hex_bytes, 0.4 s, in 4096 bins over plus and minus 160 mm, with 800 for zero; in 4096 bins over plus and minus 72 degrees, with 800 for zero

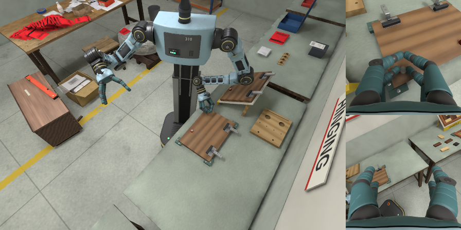R -293 653 592, 49 51 -70, -87 22 -45, 112, tips 19 -66 131, 19 66 131, -19 66 131, -19 -66 131. L 222 1020 762, 35 65 -68, -90 1 -45, 0, tips 19 7 130, 19 -6 130, -19 -14 131, -19 13 131. Base. Camera 1067, -2 81 58, 100 3 0

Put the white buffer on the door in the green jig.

800800800800800800000800800800800800800800800800800800800800800800800800800CC68008AF81180073781D80076C81D800893814800800800
